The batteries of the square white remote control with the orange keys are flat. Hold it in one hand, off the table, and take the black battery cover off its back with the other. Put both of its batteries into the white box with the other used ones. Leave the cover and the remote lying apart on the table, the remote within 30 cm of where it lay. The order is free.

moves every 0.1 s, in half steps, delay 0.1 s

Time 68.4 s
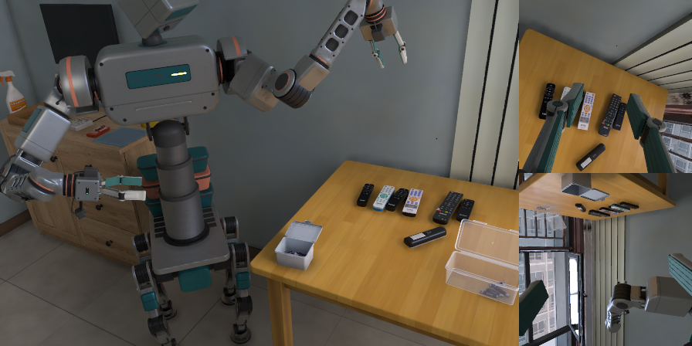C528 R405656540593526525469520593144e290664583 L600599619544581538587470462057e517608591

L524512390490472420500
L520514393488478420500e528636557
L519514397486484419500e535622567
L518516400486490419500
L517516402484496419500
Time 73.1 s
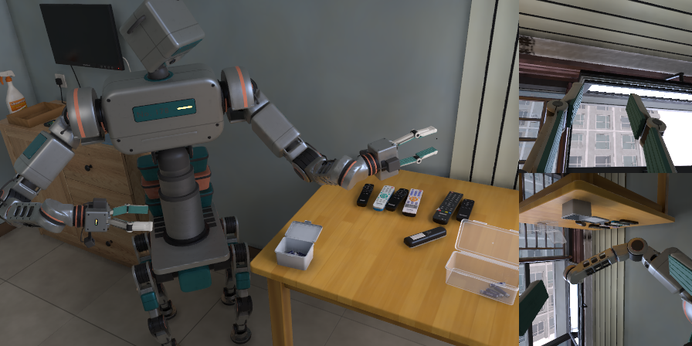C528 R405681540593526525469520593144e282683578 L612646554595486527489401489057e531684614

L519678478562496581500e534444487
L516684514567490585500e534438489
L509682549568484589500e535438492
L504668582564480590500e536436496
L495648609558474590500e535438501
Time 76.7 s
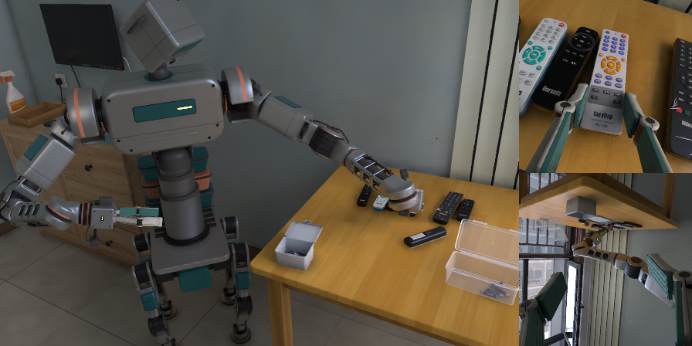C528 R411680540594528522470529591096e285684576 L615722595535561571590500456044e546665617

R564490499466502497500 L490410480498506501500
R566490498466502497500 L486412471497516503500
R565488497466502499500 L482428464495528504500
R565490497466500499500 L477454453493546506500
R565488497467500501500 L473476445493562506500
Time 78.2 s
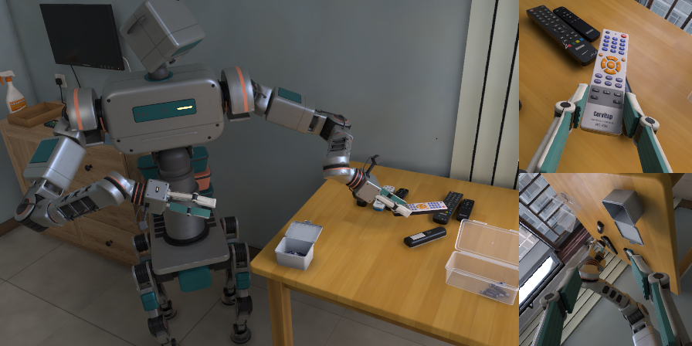C528 R449675538592537508464578551066e313681558 L598704566581559494494498400044e558668651

R565494495471484506500 L424490450507578467500
R565496495472482505500 L417488454509576464500
R565494495472482505500 L406486461510576460500e513474556
R564494493474480505500 L397484466509574456500e514468550
R564496493474478505500 L388484471508572452500
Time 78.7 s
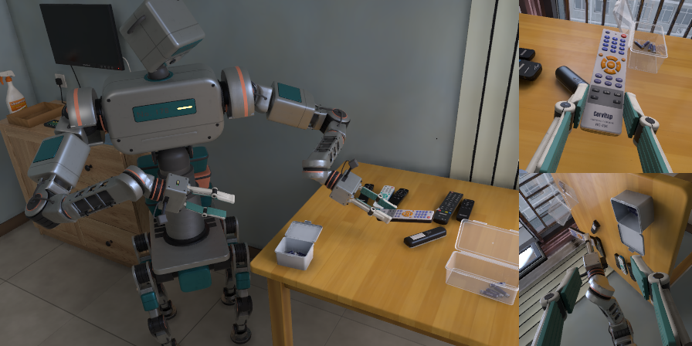C528 R462674537590542511456585530066e325675552 L583702557579541455446511416044e560668664

R564494493474478505500 L382482477507568450500
R564496493474476505500 L374480481504566447500
R564494493474476505500 L369478484504564445500
R564496493476474504500 L363476486501562442500
R564496493476474504500 L358474489498560438500
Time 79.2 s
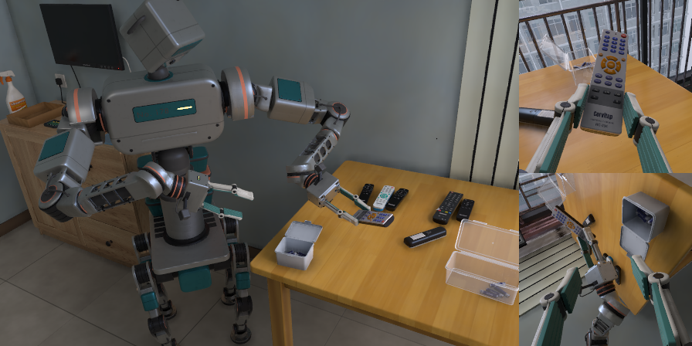C528 R475673535586548518450586508066e340667547 L559698552561518423424538448044e561664672

R564496491476472504500 L353472493495556435500
R564498491478472504500 L349472496492554434500
R558496492480474503500 L346472497488550433500
R548496495484478502500 L349472500486548433500
R536496496488484501500 L368476501484540442500
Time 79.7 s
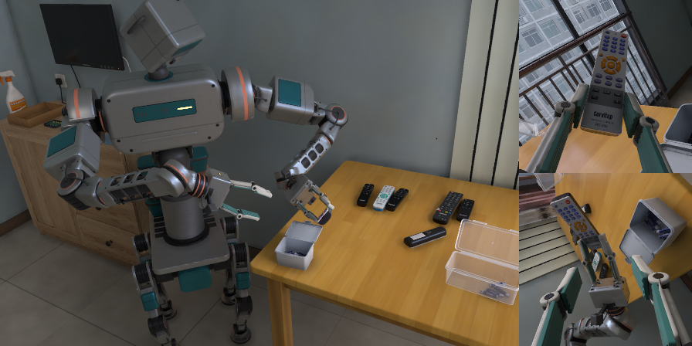C528 R487672534581553526449585486066e357657547 L530692551531494405433570474044e560667675

R524498497490490501500 L395482502485530452500
R514500498 L434488500490520470500
hold
hold
R500500500500500500500
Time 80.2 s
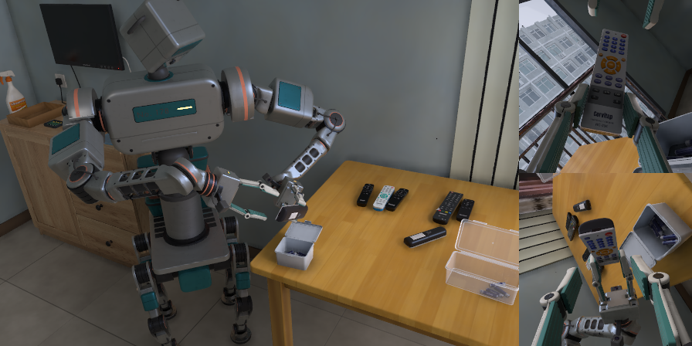C528 R491672533579555528449583478066e364653548 L513690551511481402449583478044e557672675

R500500500
hold
R502500499
R513508503
R529520507
R547534514
R561542518502502499500
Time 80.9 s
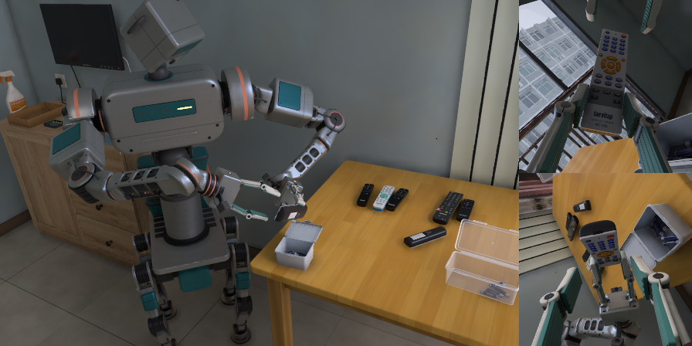C528 R493673534579555528449583478066e366653549 L513689551511481402449583478044e557672675

R561544518
R557540518
R544532515
R532522512
R519514507
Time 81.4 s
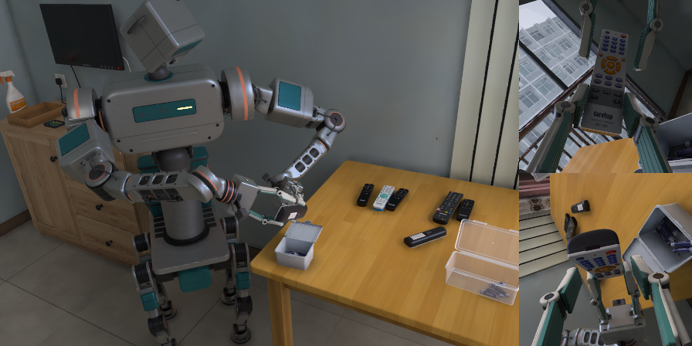C528 R504681537579555529449584479066e376655554 L513690551511481402449583478044e557672674

R509506504
hold
hold
hold
R500500500500500500460
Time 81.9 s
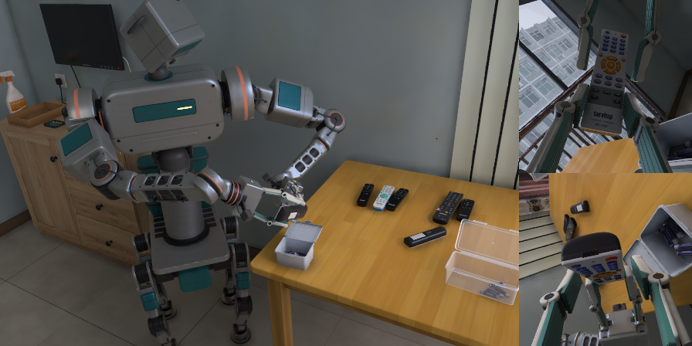C528 R506682538579555528449584479066e378655555 L513689551511481402449583478044e557672675

R500500500500500500460
R500500500500500500460
R500500500500500500460
R500500500500500500490
R500500500500500500490
R500500500500500500490
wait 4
L500500500500500500511
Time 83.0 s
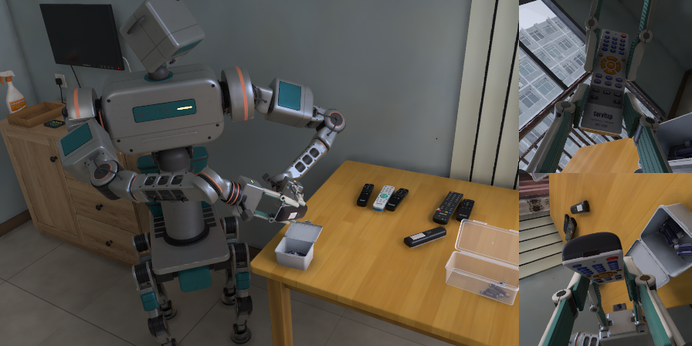C528 R506682538579555528449584479044e378655555 L513690551511481402449583478044e557672674

hold
hold
L500500500
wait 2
L500500506
L498502517
L496508538
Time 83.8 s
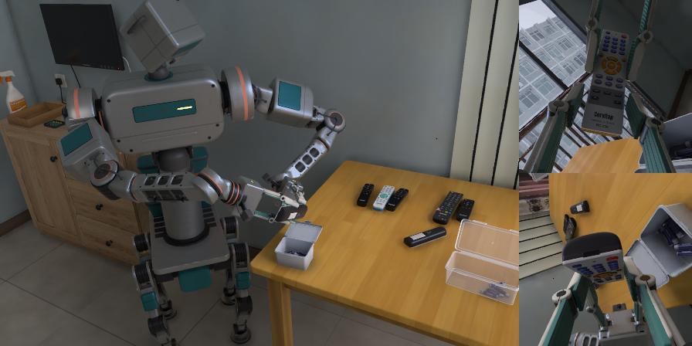C528 R506683538579555528449584479044e378655555 L513689551511481402449583478056e557672675

L492512562
R498500501508504500500 L492516577499500498500
R494502502523512500500 L489514582499502496500
R487504504544524502500 L491510573501508489500
R481508507569538504500e465558501 L491506558503514481500
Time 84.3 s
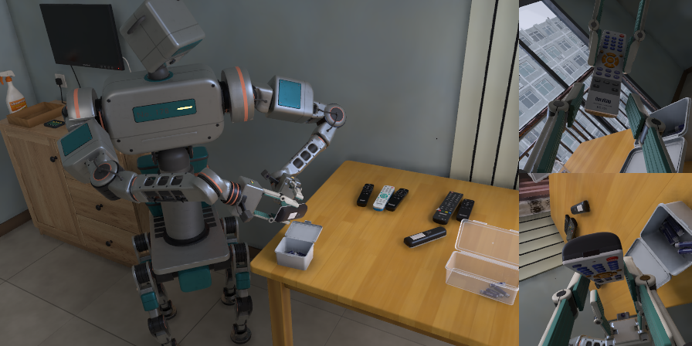C528 R506683538579554529449584484044e378656555 L512692562510482402450584479056e559667680

R475510509589544507500e458572507 L493498541504520470500
R474510509600548508500 L494490522505528459500
R472510510606546510500 L494484508503534451500
R472510510608542510500 L495480497502538448500
R472510510611538511500 L494480493499540444500
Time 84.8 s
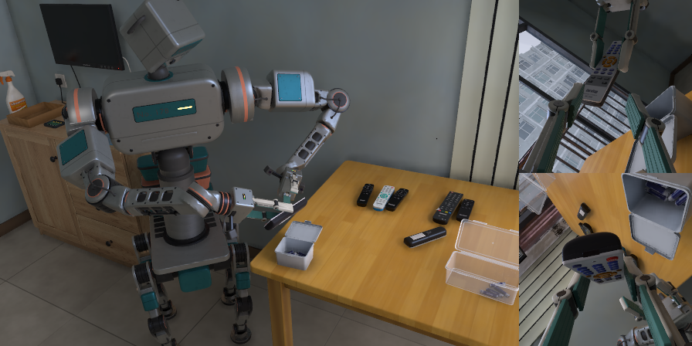C528 R502684540586540532449574545044e370668556 L510691570493484402466593487056e563652682

R472510510613536510500 L495480491499540442500
R474510509613532512500 L495480491495542443500
R474512509614528514500 L495482491493542444500
R474510509616526514500e477564535 L495482489491542444500
R474510509616522516500e478562539 L495484489487542444500
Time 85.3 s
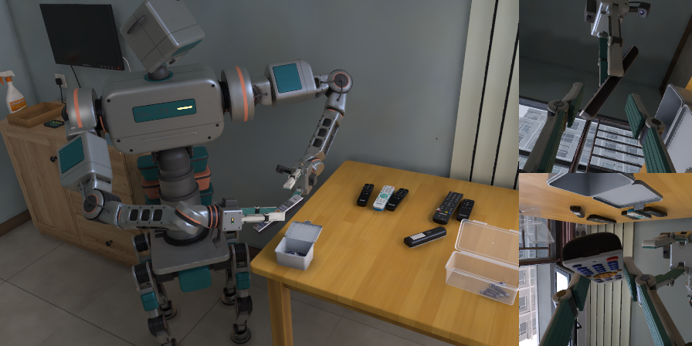C528 R496686542591522534462514592044e363682560 L509687568461491408500599490056e565635681

R474510509616520516500 L494482487485544444500
R475510509616516516500 L494484487481544445500
R477512508618514513500 L494486485479544446500
R478510510618512513500 L493486483477544446500
R477510508618508513500 L493488481475546447500
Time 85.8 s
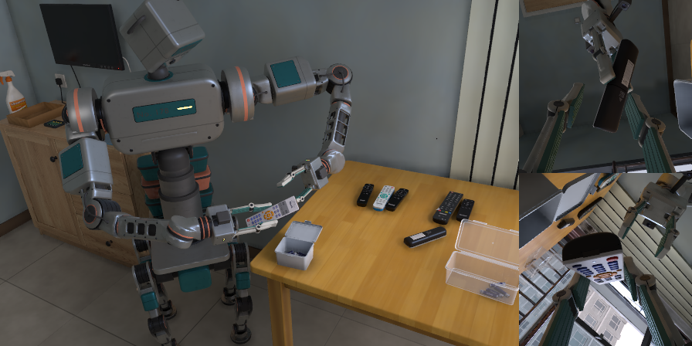C528 R491688544594506532478440577044e359693568 L507683566434501425531591474056e566631680

R477510508618506513500 L492488479474546449500
R479512508620504513500 L492492477472546450500
R479512508620502513500 L491494475471546448500
R480510510619498511500 L489498474469546448500e494584439
R479510508621496508500 L488498470468548451500
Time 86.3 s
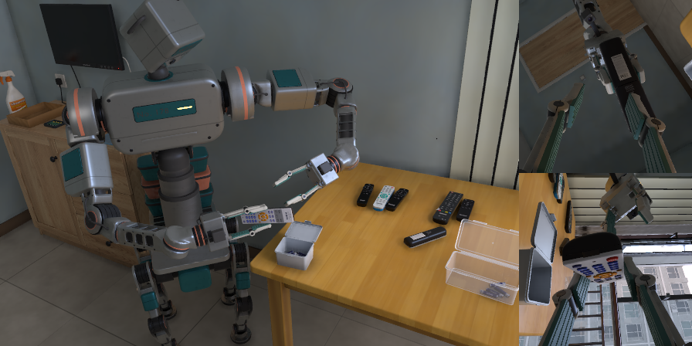C528 R487691545596491526488401510044e355702576 L505680562417515447547570446056e565645677

R481510507620494506500e490540553 L487500468466550453500
R481512507619492504500 L487498466467552455500
R482512509619490503500 L485498467465552456500
R482510509618488501500 L485498467464554458500
R481512507618486499500 L482498465465556462500
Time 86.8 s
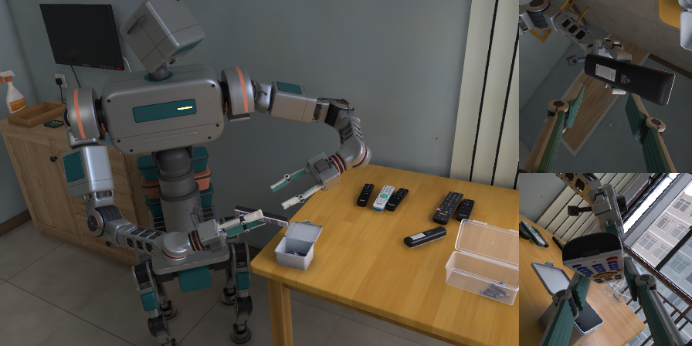C528 R483693547596478517494425434044e352709585 L503679556410533471541539418056e563658659

R483512507619482496500 L484496465466558466500
R485510506608482493500 L485496467469552471500
R487508506592484493500 L487496475475542478500
R491506505565488495500 L491498484483530484500
hold
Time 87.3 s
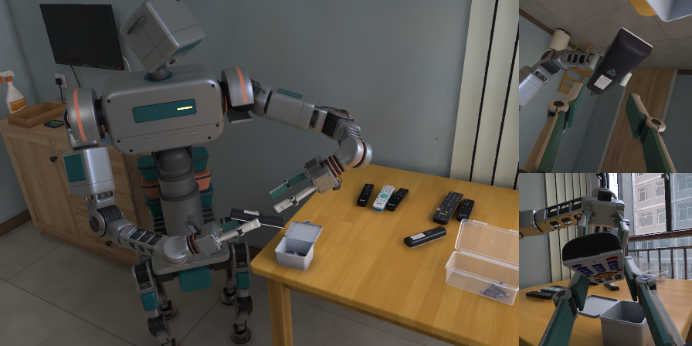C528 R480695548594468506503491400044e350714594 L500679549413549495513512402056e558659637

R498502501518496497500
hold
hold
hold
L489508499
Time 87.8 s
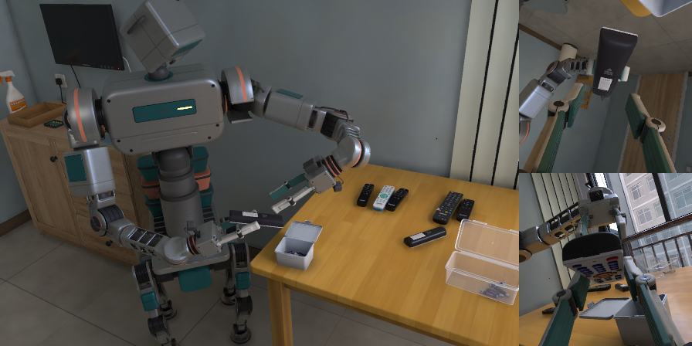C528 R479695548594465503506508401044e350715596 L499679548415552499506508401056e557657632

L479516500
L463532500499500502500
L452542501
L452548501
L461546500
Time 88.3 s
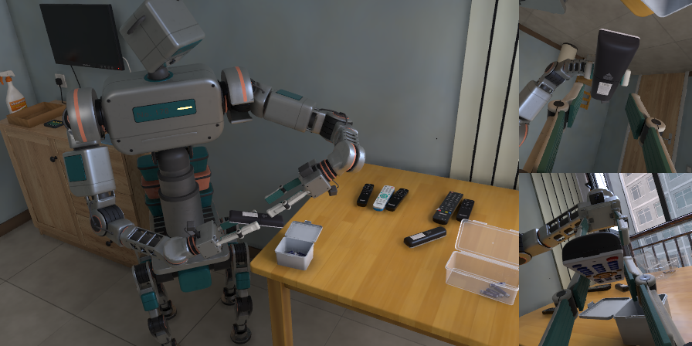C528 R479696548594465503507508401044e350715596 L495683548414552499506508400056e556660632

L473538501
L484530502
L492518500
hold
hold
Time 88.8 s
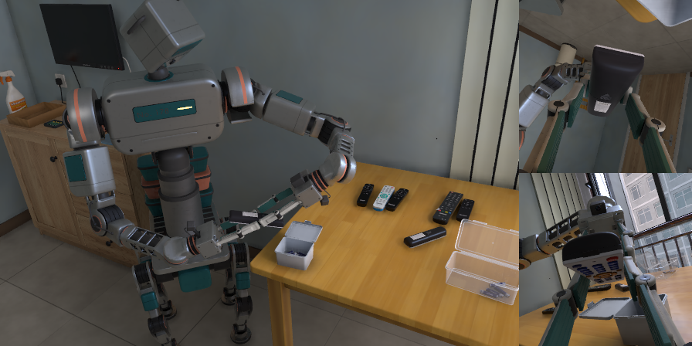C528 R479695548594465503506508401044e350715596 L489690548414551499506507400056e555664633

hold
hold
L500500500500500500484
hold
hold
hold
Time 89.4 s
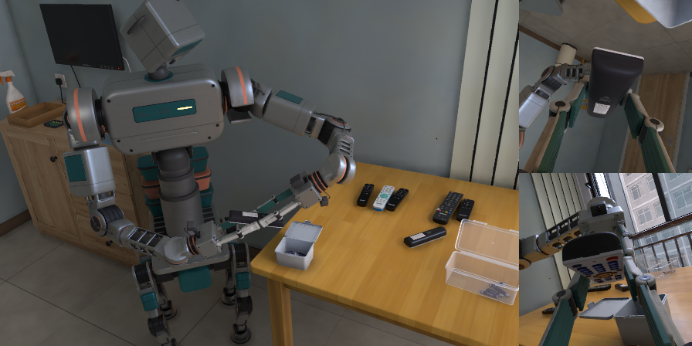C528 R479696548594465503506508401044e350715596 L489690548414551499506507400045e555664633

L500500500500500500493
hold
L500500500500500500493
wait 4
L500496500
L502494499
L504488499
L504484499
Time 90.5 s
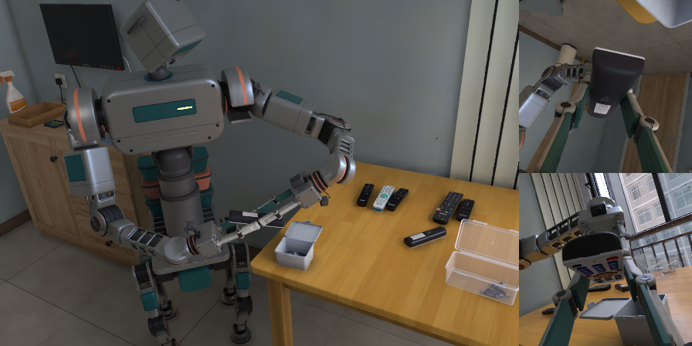C528 R479695548594465503506508401044e350715596 L489690548414551499506507400044e555664633

R498502501 L506480498
L506476498
L508476498
L506484498
hold
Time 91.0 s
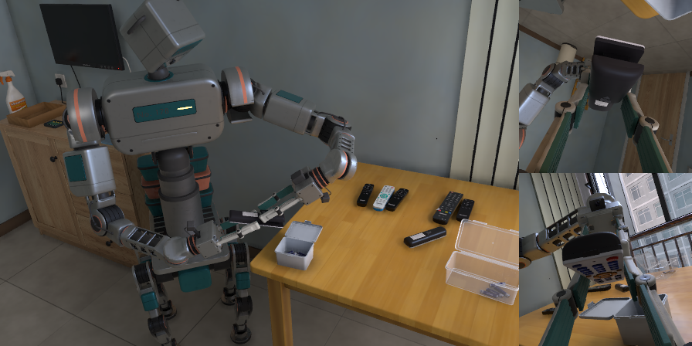C528 R479696548594465503506508401044e350715596 L490687548414551499506507400044e555663632

hold
hold
L502486499
L510474497500498500500
L531464492501494496500
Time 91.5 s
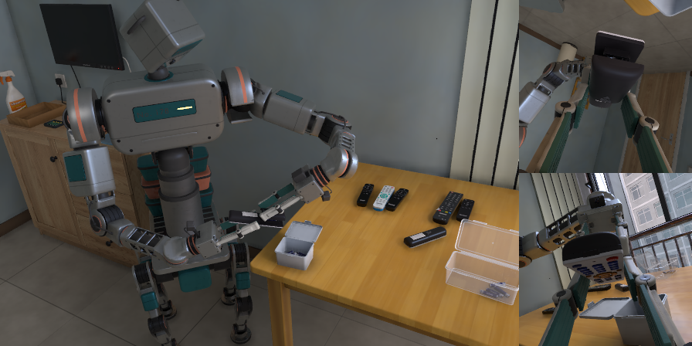C528 R479695548594465503506508401044e350715596 L491685548414551499506507400044e555662632

L555468487500488492500
L587486478500480485500
L614508471501472481500
L630528466502468479500
L634544465502466477500
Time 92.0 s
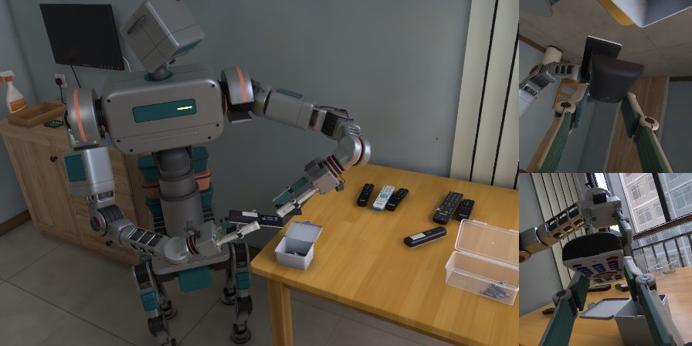C528 R479695548594465503506508401044e350715596 L505682544419557490518507402044e558657634

L628560469500466479500
L621572471499468480500
L609588474499470482500
L599600475500472484500
L585606479500476485500
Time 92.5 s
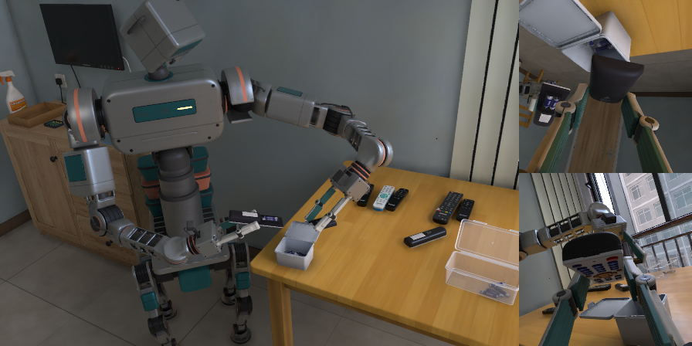C528 R479695548594465503506508401044e350715596 L529695538431567474539504408044e560656638

L574602482499478488500
L556594487499484490500
L539586491498488492500
L523576494
L512568497499496498500
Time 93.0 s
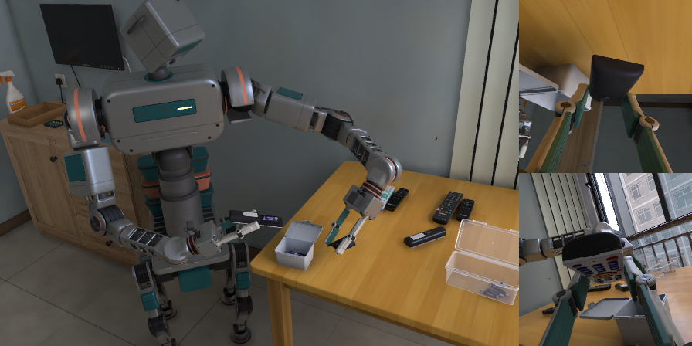C528 R479695548594465503506508401044e350715596 L541714535439571465550500413044e559661639

L506554498
L501542502
L500526500
hold
hold
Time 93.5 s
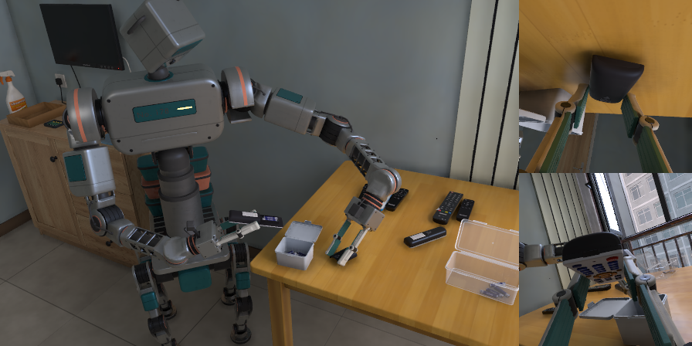C528 R479695548594465503506508401044e350715596 L542723535440572464551500414044e557665638

hold
hold
L500500500500500500528
hold
hold
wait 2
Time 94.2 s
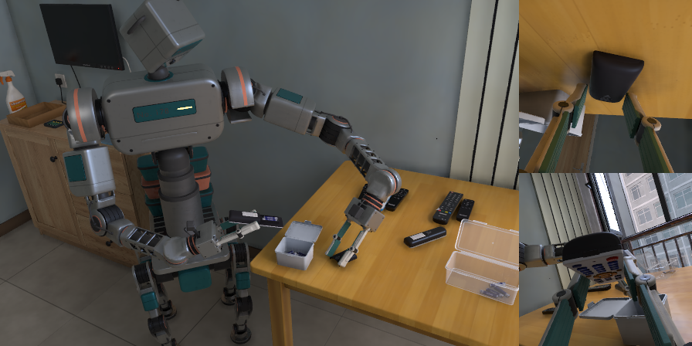C528 R479695548594465503506508401044e350715596 L542723535440572464551500414057e557665638

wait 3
L500498500
L500484500
L498464501
L495434504495504495500
L487408506487510491500
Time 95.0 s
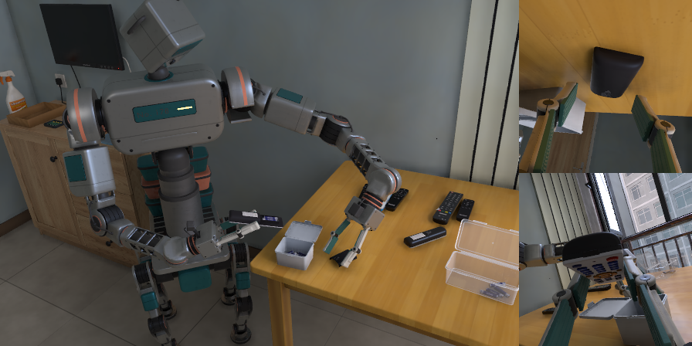C528 R479695548594465503506508401044e350715596 L542721535440572464551500414072e557664638

L472392512471524479500
L457386518455538465500
L442386524444550453500
L433390527438556447500
L427398528436560441500
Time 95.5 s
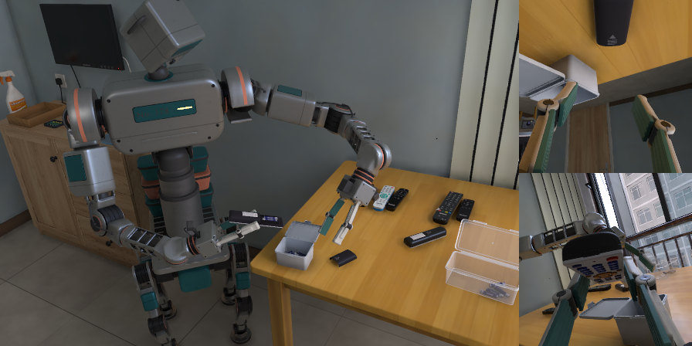C528 R479695548594465503507508401044e350715596 L537702537446574459534474409072e562656648

L427410528437562438500
L427426528439564436500
L427442528442564433500
L427458528445564430500
L427468528447562429500
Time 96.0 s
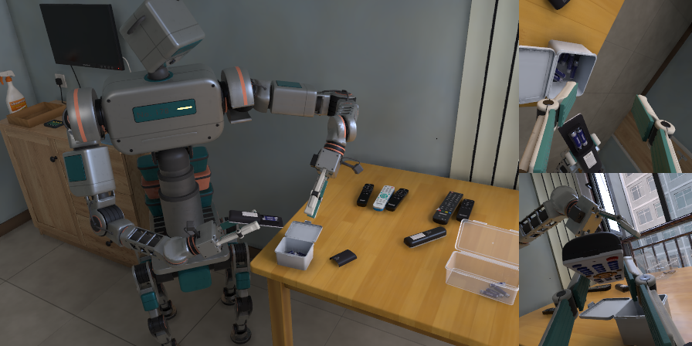C528 R479695548594465503507508401044e350715596 L523685543459575448477436427072e565648659

L427476530451562426500
L427480530455562425500
L431484527459558426500
L434492524464552431500
L443514520474540445500
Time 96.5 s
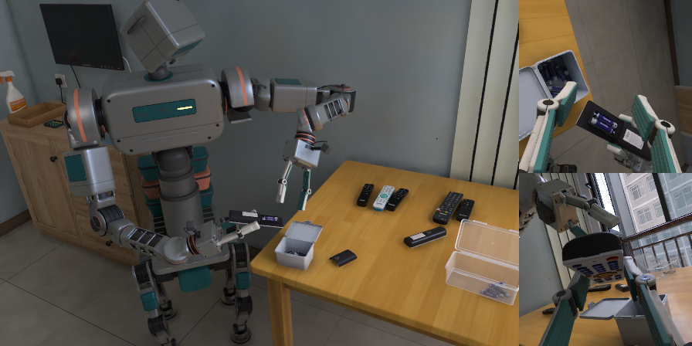C528 R479695548594465503507508401044e350715596 L509680548473573437422445470072e566644663

L454534515484526463500
L470546510490514480500
L481544507
L488530503
L494516502500502500500
